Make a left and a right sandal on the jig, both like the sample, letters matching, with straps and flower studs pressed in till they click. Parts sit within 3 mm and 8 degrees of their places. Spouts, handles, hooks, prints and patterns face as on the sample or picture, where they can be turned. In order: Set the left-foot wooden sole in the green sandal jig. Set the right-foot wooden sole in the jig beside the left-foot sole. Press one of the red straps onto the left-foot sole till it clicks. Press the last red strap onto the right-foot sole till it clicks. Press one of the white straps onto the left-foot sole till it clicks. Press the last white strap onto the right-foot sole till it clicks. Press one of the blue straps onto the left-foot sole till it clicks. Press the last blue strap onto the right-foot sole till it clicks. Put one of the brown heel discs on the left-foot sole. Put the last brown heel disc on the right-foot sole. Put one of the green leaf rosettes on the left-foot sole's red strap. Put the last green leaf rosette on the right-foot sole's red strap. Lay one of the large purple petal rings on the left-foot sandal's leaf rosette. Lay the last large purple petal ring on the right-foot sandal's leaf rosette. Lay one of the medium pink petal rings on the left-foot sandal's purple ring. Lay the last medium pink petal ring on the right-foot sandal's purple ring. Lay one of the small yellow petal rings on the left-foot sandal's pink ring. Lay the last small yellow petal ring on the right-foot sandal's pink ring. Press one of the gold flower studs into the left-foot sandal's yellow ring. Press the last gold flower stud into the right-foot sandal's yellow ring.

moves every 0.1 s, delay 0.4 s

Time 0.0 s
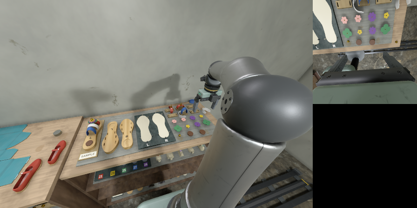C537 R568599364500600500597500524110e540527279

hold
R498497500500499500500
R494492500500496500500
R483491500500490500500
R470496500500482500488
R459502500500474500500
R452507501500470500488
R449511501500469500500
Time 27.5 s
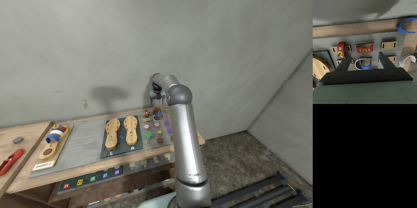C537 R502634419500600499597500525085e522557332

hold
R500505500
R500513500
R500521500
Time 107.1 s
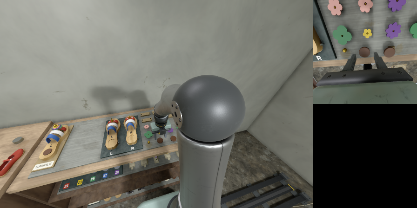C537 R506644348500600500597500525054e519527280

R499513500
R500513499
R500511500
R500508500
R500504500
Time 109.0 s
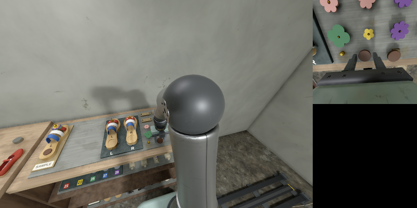C537 R506651348500600500597500525054e515528284

R500485500
R500484500
R500488500
hold
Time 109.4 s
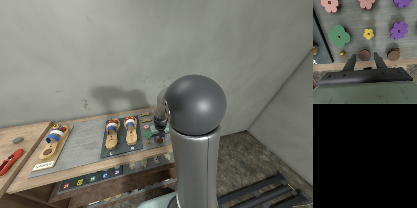C537 R506650347500600500597500525054e515528283

hold
hold
R500500500
hold
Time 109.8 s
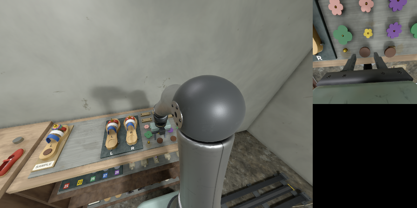C537 R506644348500600500597500525054e518527280

hold
R500497500
R500495500
R500499500
R499504500
hold
R500501500
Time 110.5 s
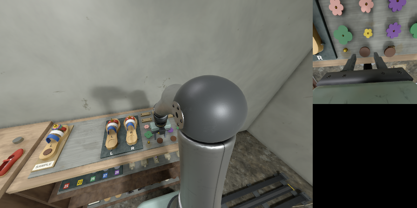C537 R506643348500600500597500525054e519527279

hold
hold
hold
R500505500
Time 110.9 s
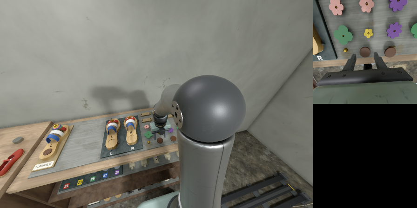C537 R505644348500600500597500525054e519527279

R501510500
R501512500
R501512500
R500511500
R500509500
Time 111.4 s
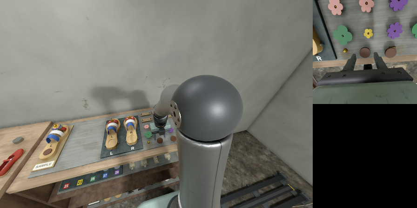C537 R506645348500600500597500525054e518527280

hold
hold
R499500500500500500468
hold
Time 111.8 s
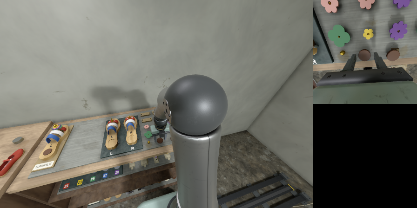C537 R506650348500600500597500525054e515528283

hold
hold
hold
hold
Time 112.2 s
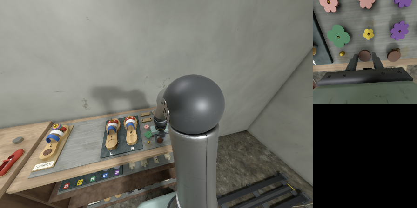C537 R506651348500600500597500525038e515528284

R500500500500500500517
hold
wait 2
R500496500
R500490500
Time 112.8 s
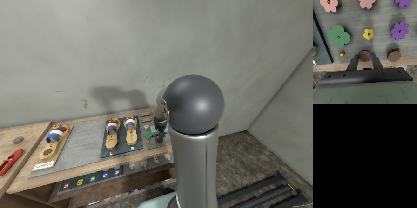C537 R506651348500600500597500525053e515528284

R500485500
R500484500
R500488500
hold
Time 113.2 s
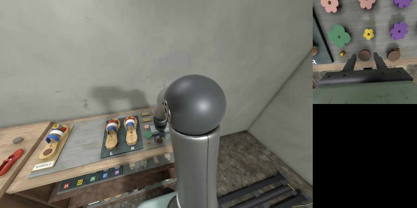C537 R506650348500600500597500525054e515528284

hold
hold
hold
hold
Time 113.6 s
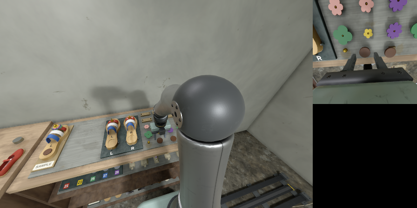C537 R506644348500600500597500525054e518527280

R500497500
R500495500
R500498500
R500503500
R500504500
hold
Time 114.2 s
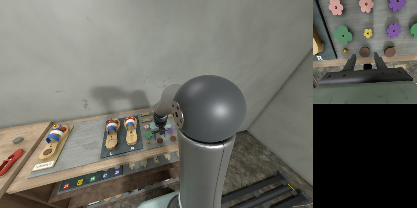C537 R506643348500600500597500525054e519527279

hold
hold
hold
R499504500
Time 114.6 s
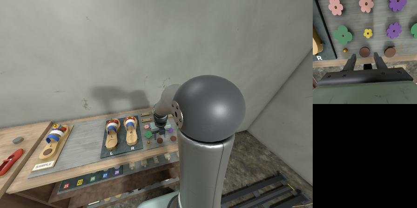C537 R506644348500600500597500525054e519527280

R499509500
R500512500
R501513499
R500511500
R499508500
R500504500
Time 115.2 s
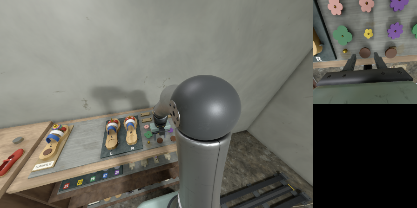C537 R505646348500600500597500525054e517527281

hold
R500500500
R500500500500500500468
hold
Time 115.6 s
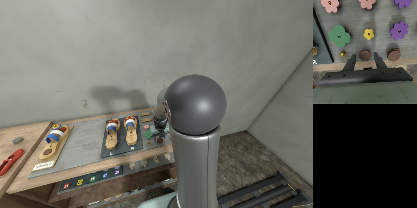C537 R505651348500600500597500525054e515528284

hold
hold
hold
hold
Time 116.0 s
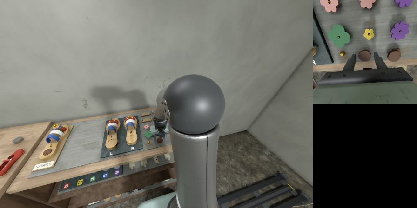C537 R506651348500600500597500525043e515528284

R500500500500500500517
hold
hold
hold
R500496500
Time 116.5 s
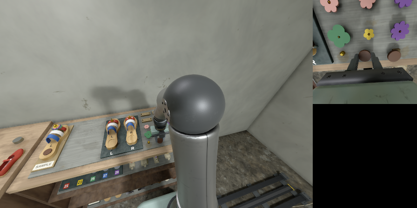C537 R506651348500600500597500525040e515528284

R500490500
R500485500
R499484500
R499488500
R500494500
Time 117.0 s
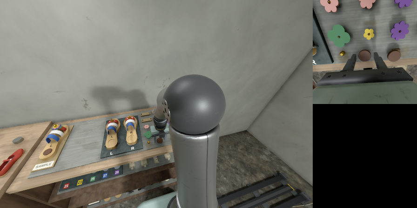C537 R506650348500600500597500525054e515528284

hold
hold
hold
hold
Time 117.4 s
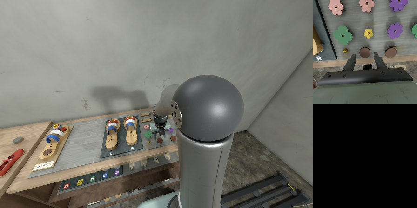C537 R505644348500600500597500525054e519527280

R500505500
R500510500
R500512500
R500512500
R500511500
R500509500
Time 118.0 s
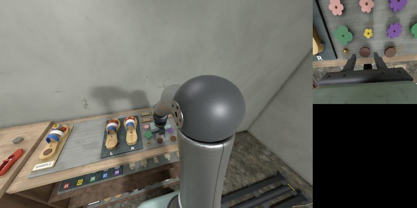C537 R505645348500600500597500525054e518527280

hold
hold
R500500500500500501468
hold
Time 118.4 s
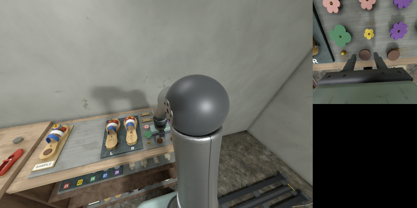C537 R505650348500600500597500525054e516528283

hold
hold
hold
hold
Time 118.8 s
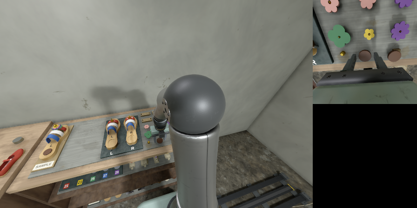C537 R505651348500600500597500525043e515528284

R500493500
R500485500
R499479500
R496477500
R484479499
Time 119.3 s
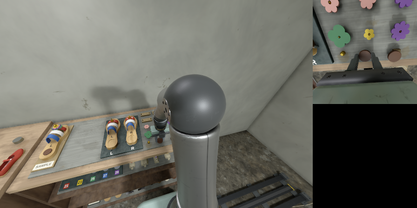C537 R505651348499600500597500525037e515528284

R471484497
R459491497
R452495496
R449499496
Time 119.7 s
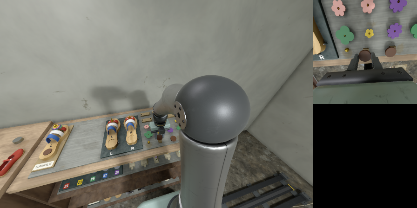C537 R504641348499600500597501525037e519527279

R449500496
R449500496e474507505
R449500496
R448500495
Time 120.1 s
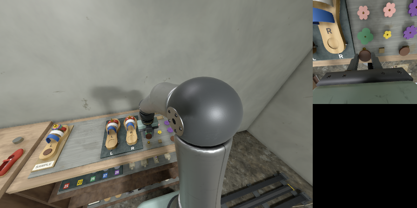C537 R485638346500600500597500525037e517527278

R449500496
R449501496500499500500
R450502496
R453505496
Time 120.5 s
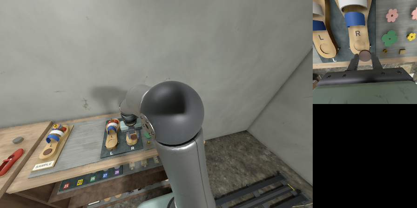C537 R463637344500600500597500525037e506529280

R460509497
R473512498
R487512499
R496507500
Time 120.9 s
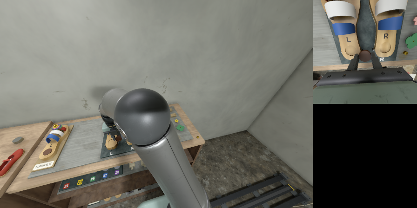C537 R440638342500600500597500526037e494534283

hold
hold
hold
hold
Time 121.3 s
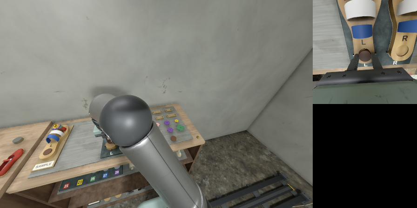C537 R430643341500600500597500526037e485539285

R500502500
R500504499
R500505499
R500505500
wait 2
